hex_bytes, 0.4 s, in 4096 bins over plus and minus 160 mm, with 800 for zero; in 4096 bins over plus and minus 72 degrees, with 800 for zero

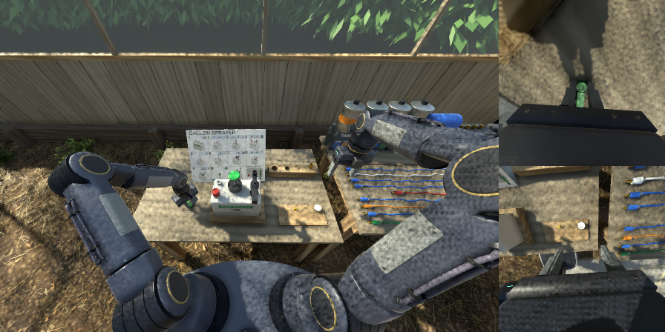R 347 490 393, 0 100 0, 100 0 0, 72. L -306 783 418, -1 100 0, -69 -1 -73, 21. Base. Head 0 49. Camera 799, 0 75 66, 100 0 0

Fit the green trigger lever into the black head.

7FE8007FF80080080058D9A96B944080180064AFFD800800800800800
